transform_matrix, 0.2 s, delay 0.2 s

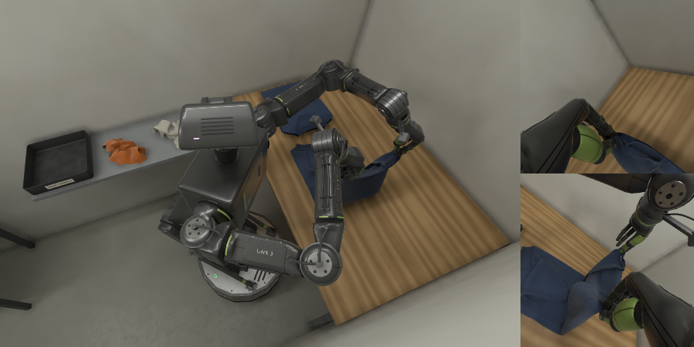R 353 151 310, 0 0 -100, 78 63 0, 0, tips 13 40 125, 16 56 125, 3 53 126, -13 48 122, -28 49 109. L 524 295 308, 0 0 -100, -95 -32 0, 0, tips 15 -35 124, 21 -49 125, 7 -47 126, -13 -47 122, -28 -49 109. Base. Camera 279 -390 1042, -20 50 -84, 93 36 -1
right matrix: -0.628 0.778 0.003 0.353 0.778 0.628 0.002 0.151 0.000 0.003 -1.000 0.310; gripper: 0.000; thumb: 0.013 0.040 0.125; index: 0.016 0.056 0.125; middle: 0.003 0.053 0.126; ring: -0.013 0.048 0.122; little: -0.028 0.049 0.109
left matrix: 0.320 -0.947 -0.005 0.524 -0.947 -0.320 0.002 0.295 -0.004 0.004 -1.000 0.308; gripper: 0.000; thumb: 0.015 -0.035 0.124; index: 0.021 -0.049 0.125; middle: 0.007 -0.047 0.126; ring: -0.013 -0.047 0.122; little: -0.028 -0.049 0.109
base: 0.000 0.000 0.000

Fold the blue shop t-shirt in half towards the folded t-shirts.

right matrix: -0.628 0.778 0.003 0.353 0.778 0.628 0.002 0.149 0.000 0.003 -1.000 0.309; thumb: 0.020 0.077 0.105; index: 0.020 0.036 0.117; middle: 0.005 0.042 0.120; ring: -0.012 0.047 0.122
left matrix: 0.316 -0.949 -0.006 0.526 -0.949 -0.316 0.003 0.294 -0.004 0.005 -1.000 0.308; thumb: 0.020 -0.069 0.108; index: 0.019 -0.030 0.116; middle: 0.005 -0.037 0.119; ring: -0.013 -0.048 0.122
base: 0.000 0.000 0.002
